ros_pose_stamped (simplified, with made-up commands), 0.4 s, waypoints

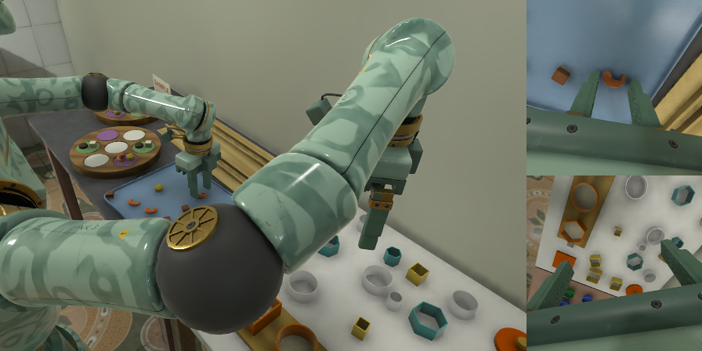R 497 -471 295, -1 0 -100, 77 64 0, 110. L 527 -10 32, -1 0 -100, 98 20 -1, 37. Base. Camera 117 -653 634, 56 58 -59, 74 -67 5
right_pose: {position: {x: 0.4973, y: -0.4707, z: 0.2945}, orientation: {x: -0.422, y: -0.907, z: 0.001, w: 0.002}}
right_gripper: {position: 0.1100}
left_pose: {position: {x: 0.5269, y: -0.0096, z: 0.0319}, orientation: {x: -0.631, y: -0.776, z: 0.002, w: 0.002}}
left_gripper: {position: 0.0370}
base: {forward: 0.0000, left: 0.0000, turn_left: 0.000}

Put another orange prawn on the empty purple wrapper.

right_pose: {position: {x: 0.4974, y: -0.4705, z: 0.2946}, orientation: {x: -0.422, y: -0.907, z: 0.001, w: 0.002}}
left_pose: {position: {x: 0.5269, y: -0.0092, z: 0.0179}, orientation: {x: -0.631, y: -0.776, z: 0.002, w: 0.002}}
base: {forward: 0.0000, left: -0.0001, turn_left: 0.000}
